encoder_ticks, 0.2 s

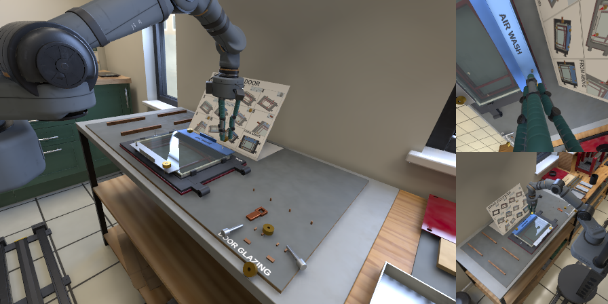R joints 31 -39 53 68 -19 69 -121, 659 -17 103, 0 0 -100, 94 35 0, 23. Torso joints 788. Base. Camera 123 -526 385, 67 61 -43, 69 -72 7
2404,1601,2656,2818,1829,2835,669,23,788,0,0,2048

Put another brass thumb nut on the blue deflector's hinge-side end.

2378,1607,2672,2791,1831,2842,576,0,788,0,0,2048
